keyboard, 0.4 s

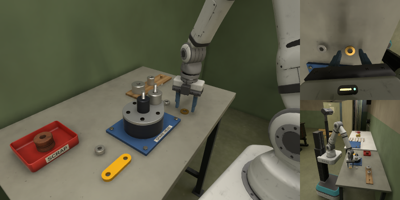R 152 404 623, 0 100 0, 90 0 -44, 55. Base. Camera 432, 1 52 86, 100 -2 0

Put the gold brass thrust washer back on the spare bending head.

> f11 x7
